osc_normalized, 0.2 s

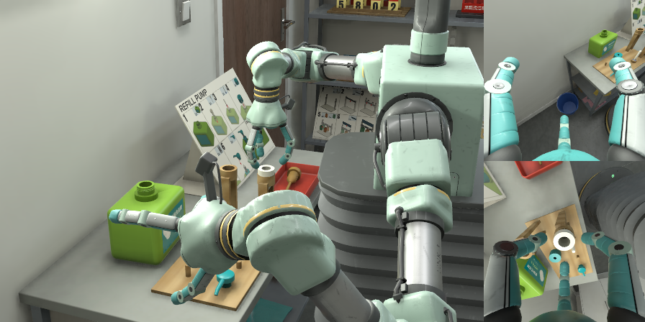R 362 -204 207, 0 0 -100, -52 85 0, 62, tips 0 -39 147, 34 19 147, -34 20 147. L 370 478 372, 73 -54 -42, -44 -84 31, 142, tips 0 82 147, 71 -41 147, -71 -41 147. Base. Camera 104 1199 813, 20 -90 -40, -98 -22 -1

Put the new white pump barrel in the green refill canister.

[0.000, 0.000, 0.000, 0.000, 0.000, 0.000, 0.13, 0.000, 0.000, 0.000, 0.000, 0.000, 0.000, 0.000, 0.000, 0.000, 0.000, -0.003, 0.001, 0.000, 0.000, 0.000, -1.00, 0.000, 0.000, 0.000, 0.000, 0.000, 0.000, 0.000, 0.000, 0.000, 0.000, 0.000, 0.000]
